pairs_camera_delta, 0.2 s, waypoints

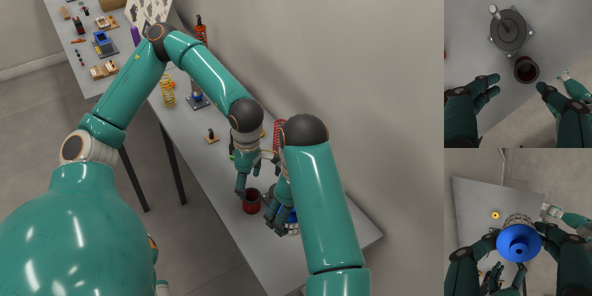R 141 138 724, 7 66 75, -75 53 -40, 50, tips 0 -34 145, 12 33 146, -12 34 147. L 65 88 908, 6 66 75, -35 72 -60, 60, tips 0 39 145, 12 -37 146, -12 -38 146. Base. Camera 826, -7 -66 -75

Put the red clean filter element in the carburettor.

R: position x=+0 y=+0 z=+0 grip=-15 thumb thumb_x=+0 thumb_y=+16 thumb_z=-3 index index_x=+0 index_y=-13 index_z=-3 middle middle_x=+0 middle_y=-13 middle_z=-2 | L: position x=+1 y=+1 z=-1 rotation rx=-0.2 ry=+0.1 rz=-0.2 grip=+1 thumb thumb_x=+0 thumb_y=+0 thumb_z=+0 index index_x=+0 index_y=-1 index_z=+0 middle middle_x=+0 middle_y=+0 middle_z=+0 | base forward=+0 left=+0 turn_left=+0.0
